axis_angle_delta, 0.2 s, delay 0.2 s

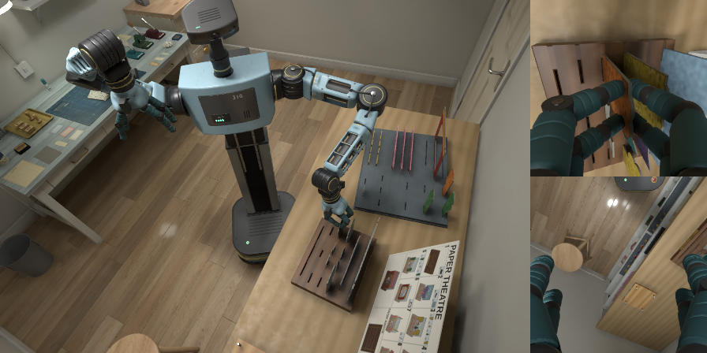R 367 -185 630, 0 0 -100, 0 100 0, 112, tips 19 -66 131, 19 66 131, -19 66 131, -19 -66 131. L 461 333 140, 17 23 -96, 54 79 29, 0, tips 19 13 131, 19 -2 127, -19 -1 127, -19 14 131. Base. Camera 998 146 1162, -61 -5 -79, 8 99 -13

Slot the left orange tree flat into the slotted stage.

right position: 0.0 0.0 0.0; rotation: 0.07 1.00 -0.01 0.1; index: 0.0 0.0 0.0; middle: 0.0 0.0 0.0
left position: 0.1 0.0 -0.6; rotation: -0.90 0.42 -0.10 0.4; thumb: 0.0 -0.5 -0.2; index: 0.0 0.5 -0.3; middle: 0.0 0.4 -0.2; ring: 0.0 -0.4 -0.2
base: 0.0 0.0 0.0
